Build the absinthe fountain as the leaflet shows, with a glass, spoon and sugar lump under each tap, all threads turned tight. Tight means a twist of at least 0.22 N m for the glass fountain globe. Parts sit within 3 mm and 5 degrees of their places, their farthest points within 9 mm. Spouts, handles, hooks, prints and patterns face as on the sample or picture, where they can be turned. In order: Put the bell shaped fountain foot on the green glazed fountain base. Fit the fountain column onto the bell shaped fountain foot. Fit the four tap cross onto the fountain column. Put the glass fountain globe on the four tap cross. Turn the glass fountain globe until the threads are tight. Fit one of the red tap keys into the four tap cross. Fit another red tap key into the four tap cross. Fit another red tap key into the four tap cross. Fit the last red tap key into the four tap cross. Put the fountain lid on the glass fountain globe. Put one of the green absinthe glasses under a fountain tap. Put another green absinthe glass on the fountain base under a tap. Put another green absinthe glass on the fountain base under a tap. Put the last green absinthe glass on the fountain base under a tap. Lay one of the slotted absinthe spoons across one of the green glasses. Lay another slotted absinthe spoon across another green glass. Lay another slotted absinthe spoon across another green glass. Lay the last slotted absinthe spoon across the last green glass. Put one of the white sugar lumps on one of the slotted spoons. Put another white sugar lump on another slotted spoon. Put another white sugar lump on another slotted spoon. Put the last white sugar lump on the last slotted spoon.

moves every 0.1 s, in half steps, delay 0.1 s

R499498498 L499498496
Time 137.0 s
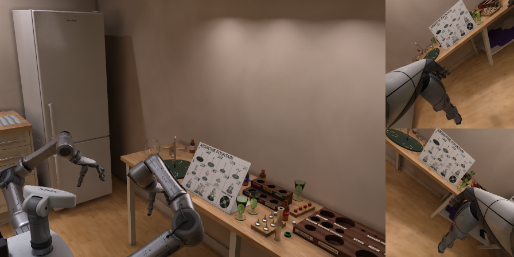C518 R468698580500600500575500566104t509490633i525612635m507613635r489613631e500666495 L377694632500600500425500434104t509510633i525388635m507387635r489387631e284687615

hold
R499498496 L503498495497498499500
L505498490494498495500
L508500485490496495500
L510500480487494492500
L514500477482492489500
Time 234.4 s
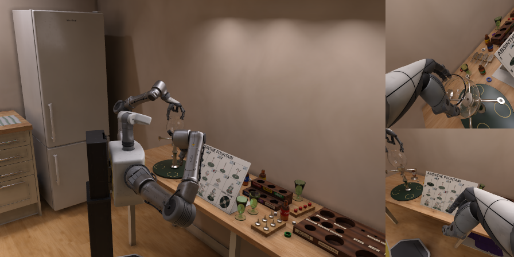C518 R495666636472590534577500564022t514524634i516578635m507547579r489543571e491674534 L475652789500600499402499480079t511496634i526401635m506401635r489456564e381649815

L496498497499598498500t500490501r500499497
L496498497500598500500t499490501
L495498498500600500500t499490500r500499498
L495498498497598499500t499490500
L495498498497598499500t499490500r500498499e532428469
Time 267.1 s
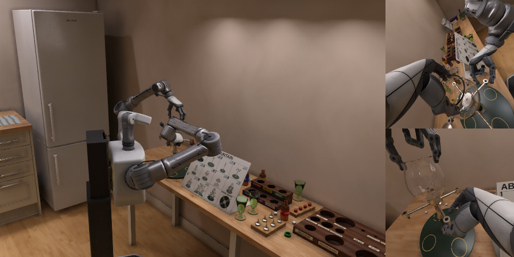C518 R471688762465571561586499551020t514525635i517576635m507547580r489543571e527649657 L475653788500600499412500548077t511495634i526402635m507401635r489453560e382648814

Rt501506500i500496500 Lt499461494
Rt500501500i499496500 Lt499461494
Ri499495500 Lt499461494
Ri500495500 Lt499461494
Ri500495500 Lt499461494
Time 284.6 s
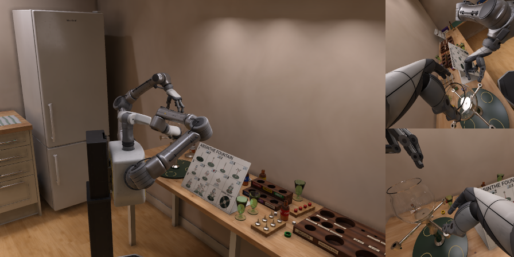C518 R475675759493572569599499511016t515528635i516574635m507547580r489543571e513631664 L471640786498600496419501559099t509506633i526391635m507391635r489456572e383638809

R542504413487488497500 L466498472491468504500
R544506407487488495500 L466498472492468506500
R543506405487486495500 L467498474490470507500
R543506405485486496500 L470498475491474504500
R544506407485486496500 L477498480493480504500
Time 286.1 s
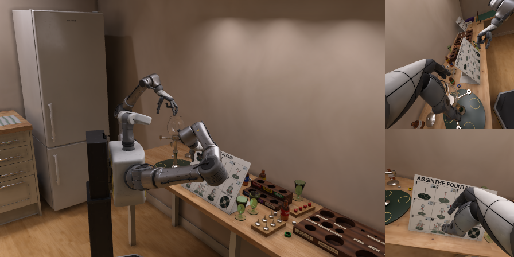C518 R511682683484593533588498548016t515528635i516574635m507547580r489543571e524649575 L460640777496598482403500524099t509506633i526391635m507391635r489456572e381653816

R533504430489490496500e455516426
R522502449492492497500
R514502469495496498500
hold
hold
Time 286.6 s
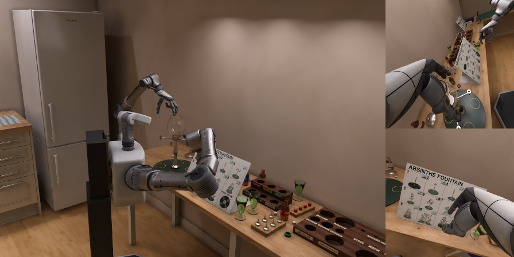C518 R518683669484595526584499554016t515528635i516574635m507547580r489543571e513654557 L460640777496598483403500524099t509506633i526391635m507391635r489456572e381653816

R497498499
hold
hold
hold
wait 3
R499500498
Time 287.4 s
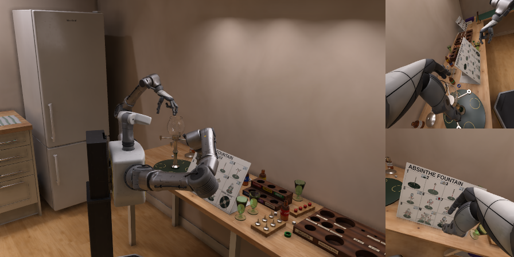C518 R518683669484595525584500554016t515528635i516574635m507547580r489543571e513653557 L460640777496598483403500524099t509506633i526391635m507391635r489456572e381653816

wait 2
R497498499
B500500504
B500500512
B500500523
B500500534
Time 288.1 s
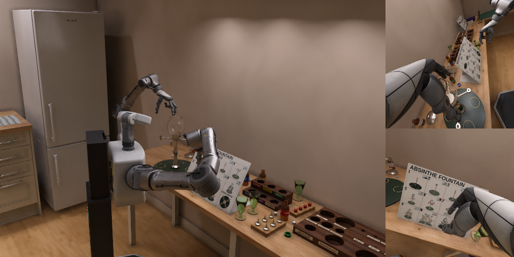C518 R518683672484595525583499556016t515528635i516574635m507547580r489543571e515653559 L457640778496598483402500522099t509506633i526391635m507391635r489456572e379653816

B500500544
B500500553
B500501561
B501501568
B501500573
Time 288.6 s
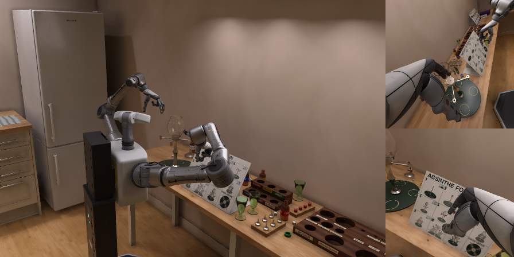C518 R515683694479595521571500571016t515528635i516574635m507547580r489543571e532653580 L435640786500598482400500503099t509506633i526391635m507391635r489456572e353653809

B500500577
B500500578
B500500578
B500501577
B500501574
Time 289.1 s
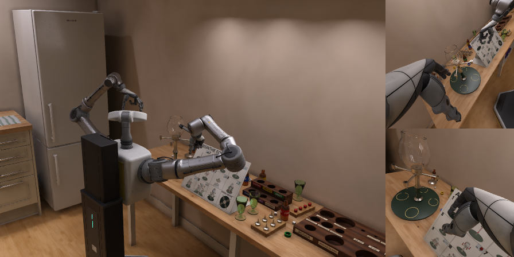C518 R502683725474595514547500588016t515528635i516574635m507547580r489543571e552653621 L399640790505598483404500474099t509506633i526391635m507391635r489456572e314653788

B500500569
B500500563
B500500556
B500500548
B500500537
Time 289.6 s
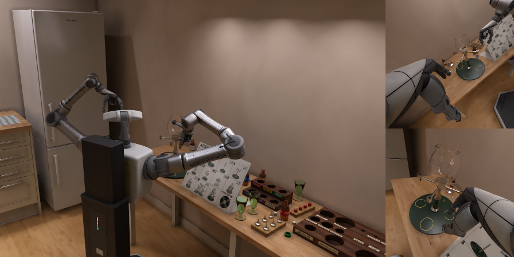C518 R484683748471595507523500597016t515528635i516574635m507547580r489543571e559653665 L367640784509598485414500450099t509506633i526391635m507391635r489456572e283653758

B500500527
B500500516
hold
hold
B500500500
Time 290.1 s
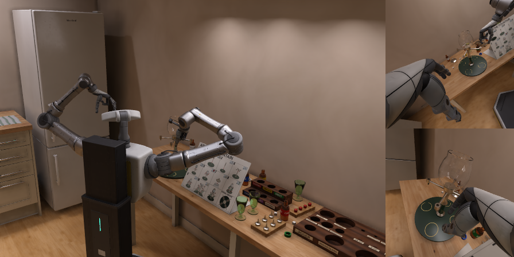C518 R480683752471595506518500598016t515528635i516574635m507547580r489543571e559653673 L361640782510598485416500445099t509506633i526391635m507391635r489456572e279653751

E491500
E469500
E439500
E406501
E379501
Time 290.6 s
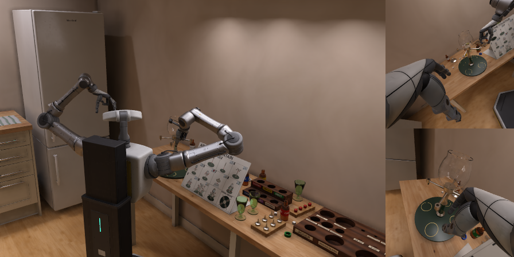C518 R480683752471595506518500598016t515528635i516574635m507547580r489543571e559653673 L361640782510598485416500445099t509506633i526391635m507391635r489456572e279653751

E359501
E348501
E348501
E358501
E378501
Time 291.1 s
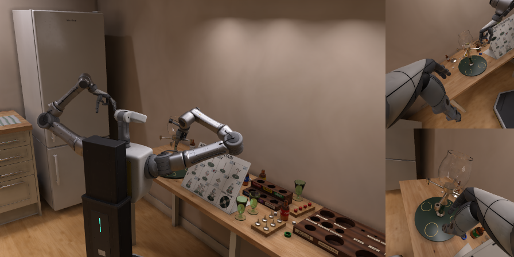C518 R480683752471595506518500598016t515528635i516574635m507547580r489543571e559653673 L361640782510598485416500445099t509506633i526391635m507391635r489456572e279653751

E406500
E441500
hold
hold
hold
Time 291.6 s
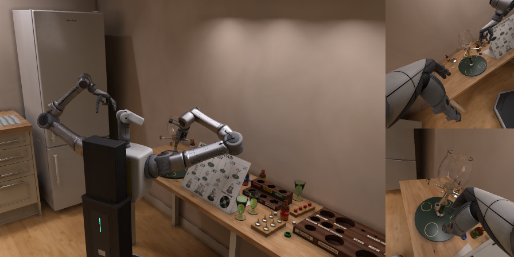C518 R480683752471595506518500598016t515528635i516574635m507547580r489543571e559653673 L361640782510598485416500445099t509506633i526391635m507391635r489456572e279653751

hold
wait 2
R513490492500504500500
R528480483500510500500
R551466472500516500500
R568454464500520500500
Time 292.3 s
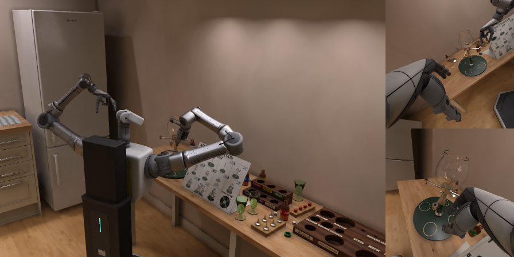C518 R484681750471595507523500597016t515528635i516574635m507547580r489543571e559652665 L361641782510598485416500445099t509506633i526391635m507391635r489456572e279653751

R579446459500524500500
R583444457499526497500
R585444457499526497500
R584444458498526499500
R585444457498528499500
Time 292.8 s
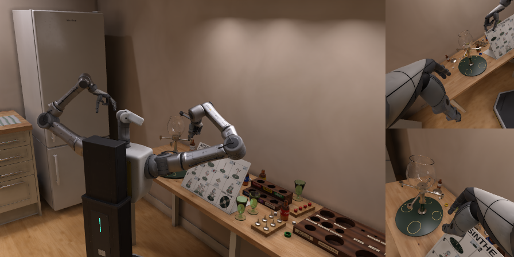C518 R506666739474596514544499590016t515528635i516574635m507547580r489543571e555649642 L361640782510598485416500445099t509506633i526391635m507391635r489456572e279653751

R586444455500528500500
R589452454498528499500
R592464454498530499500
R595478453499530497500
R597490450499530497500
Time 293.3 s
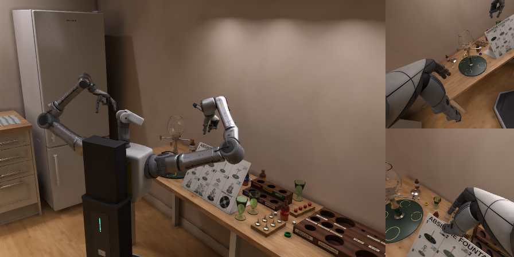C518 R528654729477596519564500577016t515528635i516574635m507547580r489543571e550648628 L361640782510598485416500445099t509506633i526391635m507391635r489456572e279653751

R597506450498530499500e469500443
R596522452498530499500e468502447
R592536454498530499500e466500447
R588544456499528497500e465498452
R587548458499528497500
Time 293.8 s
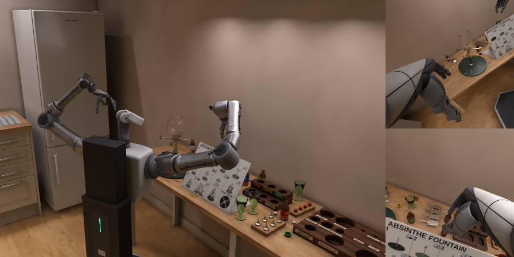C518 R557659715484596524584501554016t515528635i516574635m507547580r489543571e539647609 L361640782510598485416500445099t509506633i526391635m507391635r489456572e279653751

R585552457498528499500
R585554457498528499500
R587554458499528497500
R587554458499528497500
R584554458500526500500e495502494
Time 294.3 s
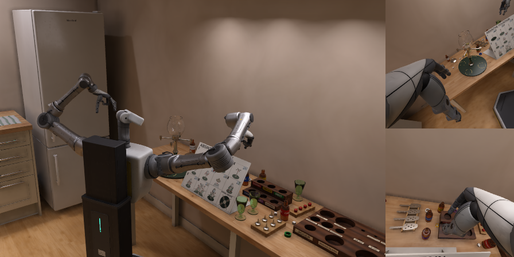C518 R578672705490596526594501533016t515528635i516574635m507547580r489543571e533646603 L361640782510598485416500445099t509506633i526391635m507391635r489456572e279653751

R584554458500526500500e501504498
R587552458499528497500e505500503
R586552459499528497500e508498510
R583554460498528499500e515500517
R584554458498528499500e518502520
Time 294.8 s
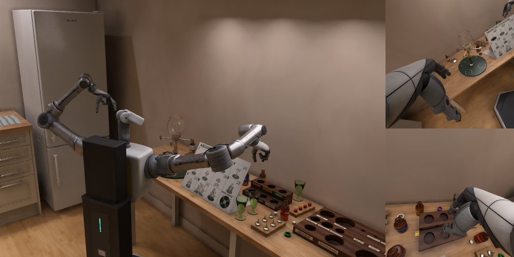C518 R605688692497596528600501506016t515528635i516574635m507547580r489543571e534646604 L361640782510598485416500445099t509506633i526391635m507391635r489456572e279653751

R586552459499526497500e521504522
R585554461499526497500
R586554459499528497500
R585554461498528499500
R585552461498528499500
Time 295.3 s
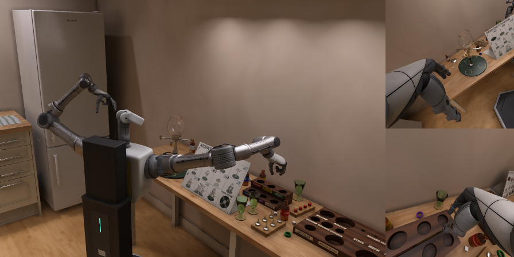C518 R626701682504596527599501483016t515528635i516574635m507547580r489543571e539647609 L361640782510598485416500445099t509506633i526391635m507391635r489456572e279653751

R585552461499528497500
R585554461499528497500
R585554461498526499500
R584552463498526499500
R580550465499526497500
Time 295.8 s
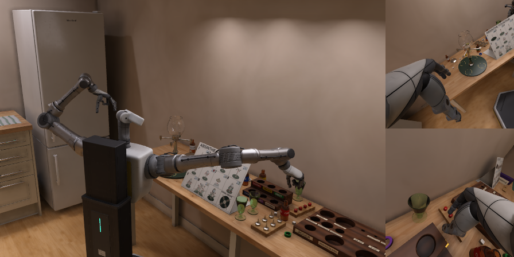C518 R652717670510597524590502457016t515528635i516574635m507547580r489543571e552655625 L361640782510598485416500445099t509506633i526391635m507391635r489456572e279653751

R569546470498524496500
R549532478498518496500
R531520487499510497500
R513510495
hold
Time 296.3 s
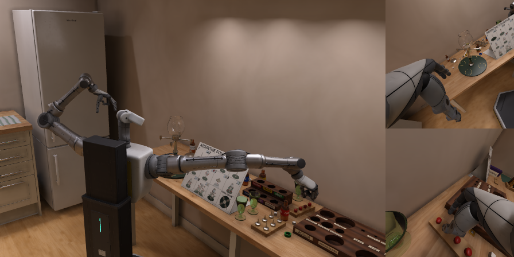C518 R667726663514597522583501444016t515528635i516574635m507547580r489543571e558664636 L362640782510598485416500445099t509506633i526391635m507391635r489456572e279653751

R499498502498502499500
hold
hold
hold
hold
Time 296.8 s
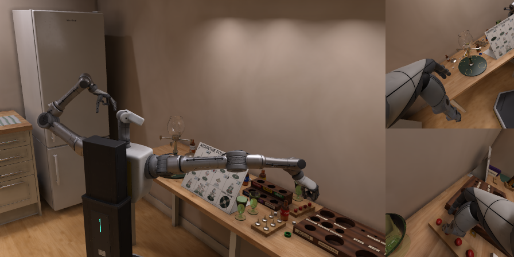C518 R667726663515597521582500443016t515528635i516574635m507547580r489543571e558664636 L362640782510598485416500445099t509506633i526391635m507391635r489456572e279653751

hold
hold
R496494499
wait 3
R503512507
R508526513
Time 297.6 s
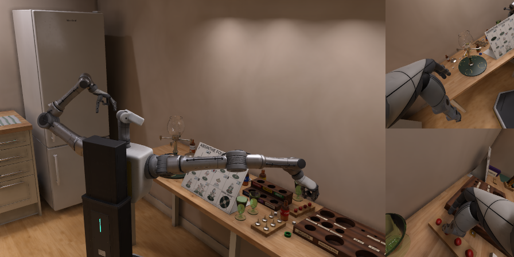C518 R667726663515597521582500443016t515528635i516574635m507547580r489543571e558664636 L362640782510598485416500445099t509506633i526391635m507391635r489456572e279653751

R513536513
R511538512
R504530508
R499520504
R499508502
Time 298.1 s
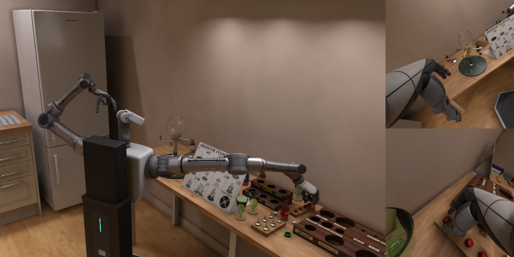C518 R670735666515597521582500443016t515528635i516574635m507547580r489543571e561670642 L362640782510598485416500445099t509506633i526391635m507391635r489456572e279653751

hold
R498498499
Rt501503499
Rt501507499i500496500
Rt500501500
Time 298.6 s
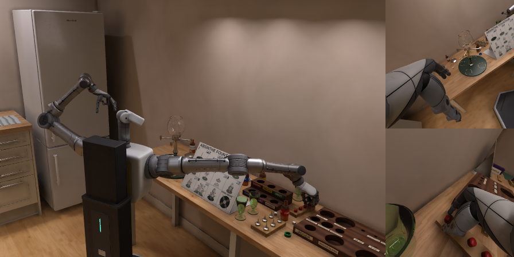C518 R670737667515597521582500443016t515528635i516574635m507547580r489543571e561671642 L362640782510598485416500445099t509506633i526391635m507391635r489456572e279653751

Ri500496500
Ri500496500
Ri500496500
Ri500496500
Ri500496500
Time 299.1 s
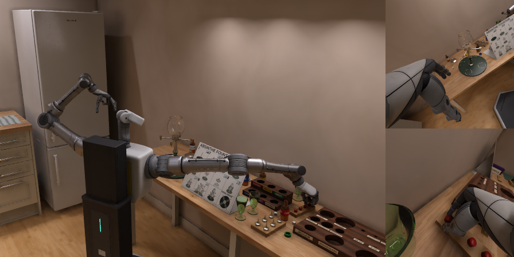C518 R670737667515597521582500443012t515529635i517568635m507547580r489543571e561671642 L362640782510598485416500445099t509506633i526391635m507391635r489456572e279653751

Ri500496500
Rt500505499i500497499
Rt501516496i502488496m500500498r500500498
Rt503527491i504478490m500500496r500500497
Rt504532486i506471485r500500497
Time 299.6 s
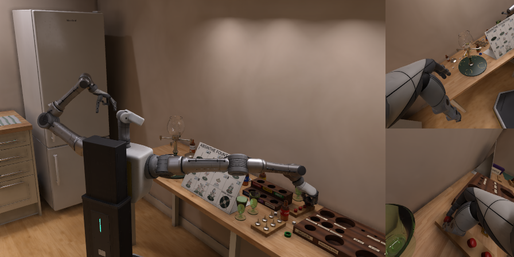C518 R670737667515597521582500443005t516533634i517563635m507547579r489543571e561671642 L362640782510598485416500445099t509506633i526391635m507391635r489456572e279653751

Rt503531487i506471485m500500497r500500497
Rt503531487i506470485m500500497r500500497
Rt503531487m500500497r500500497
Rt503531487m500500497r500500497
Rt503531487m500500497r500501497
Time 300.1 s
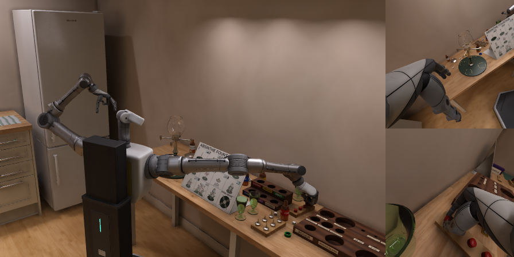C518 R670737667515597521582500443003t516535633i517562634m507547574r489544565e561671642 L362640782510598485416500445099t509506633i526391635m507391635r489456572e279653751

Rt503531487m500500497r500501497
R497494501t503531487m500500497
R497480501t503531487m500501497r500501498
R494464501502498501500t503531486
R482450509502494501500t503531486r500502499
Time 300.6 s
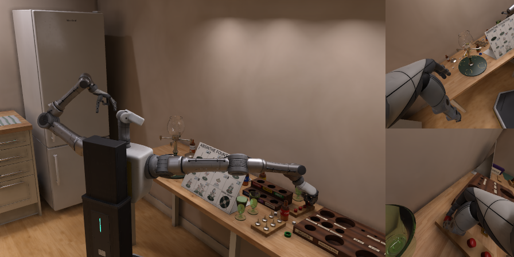C518 R670736667515597521582500443003t516535634i517562634m507548569r489545561e561670642 L362640782510598485416500445099t509506633i526391635m507391635r489456572e279653751

R465442520500490500500t503531487
R448432530500484500500t503531487
R437428539500480500500t503531487
R432426543500478500500t503531487
R431426545500478500500t503531487
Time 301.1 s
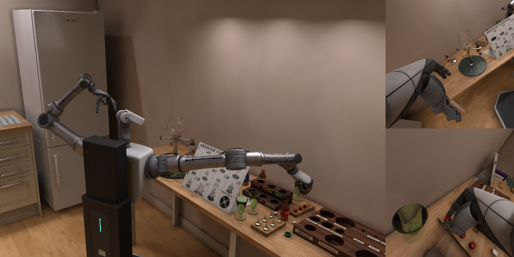C518 R660720673513597523588500452004t516536633i517562634m507548568r489547560e555659632 L361640782510598485416500445099t509506633i526391635m507391635r489456572e279653751

R430426546502478501500t503531487
R430426546502476501500t503531487
R429426544501476503500t503531487
R428426545501478503500t503531487
R428428545501478503500t503531487e489498480
